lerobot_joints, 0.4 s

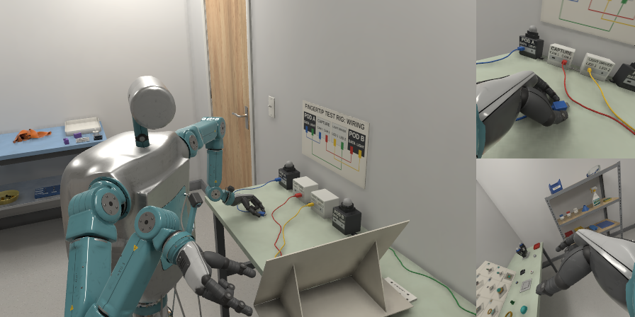R joints 28 46 9 141 15 -101 112, 483 -403 388, 89 19 -42, 21 -98 0, 57, tips 15 -2 124, 15 96 126, 6 44 74. L joints 22 91 -105 106 -56 -69 -128, 246 556 12, 78 -21 -59, -26 -97 0, 14, tips 16 -26 124, 15 -67 125, 6 -44 74. Torso joints 336. Base. Camera 663 -953 849, -30 89 -35, 95 30 -4
{"right_j1.pos": 28.4, "right_j2.pos": 46.3, "right_j3.pos": 8.6, "right_j4.pos": 140.9, "right_j5.pos": 14.8, "right_j6.pos": -101.2, "right_j7.pos": 112.4, "right_grip.pos": 59, "right_thumb_x.pos": 15.0, "right_thumb_y.pos": -2.5, "right_thumb_z.pos": 124.4, "right_index_x.pos": 15.1, "right_index_y.pos": 95.7, "right_index_z.pos": 125.5, "right_middle_x.pos": 6.0, "right_middle_y.pos": 43.5, "right_middle_z.pos": 74.4, "left_j1.pos": 22.0, "left_j2.pos": 91.1, "left_j3.pos": -105.4, "left_j4.pos": 105.9, "left_j5.pos": -56.3, "left_j6.pos": -69.0, "left_j7.pos": -127.8, "left_grip.pos": 15, "left_thumb_x.pos": 15.9, "left_thumb_y.pos": -25.9, "left_thumb_z.pos": 124.2, "left_index_x.pos": 15.4, "left_index_y.pos": -66.9, "left_index_z.pos": 125.2, "left_middle_x.pos": 6.3, "left_middle_y.pos": -43.5, "left_middle_z.pos": 73.9, "t1.pos": 335.7, "forward.pos": 0.0, "left.pos": 0.0, "turn_left.pos": 0.0}

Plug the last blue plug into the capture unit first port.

{"right_j1.pos": 28.5, "right_j2.pos": 46.3, "right_j3.pos": 8.5, "right_j4.pos": 140.9, "right_j5.pos": 14.8, "right_j6.pos": -101.3, "right_j7.pos": 112.4, "right_grip.pos": 59, "right_thumb_x.pos": 15.0, "right_thumb_y.pos": -2.4, "right_thumb_z.pos": 124.4, "right_index_x.pos": 15.1, "right_index_y.pos": 95.9, "right_index_z.pos": 125.5, "right_middle_x.pos": 5.7, "right_middle_y.pos": 43.6, "right_middle_z.pos": 74.1, "left_j1.pos": 22.0, "left_j2.pos": 91.0, "left_j3.pos": -105.4, "left_j4.pos": 105.8, "left_j5.pos": -56.2, "left_j6.pos": -68.8, "left_j7.pos": -127.8, "left_grip.pos": 0, "left_thumb_x.pos": 16.0, "left_thumb_y.pos": -40.5, "left_thumb_z.pos": 121.5, "left_index_x.pos": 16.6, "left_index_y.pos": -53.4, "left_index_z.pos": 122.3, "left_middle_x.pos": 6.3, "left_middle_y.pos": -43.5, "left_middle_z.pos": 72.9, "t1.pos": 335.7, "forward.pos": 0.0, "left.pos": 0.2, "turn_left.pos": 0.0}
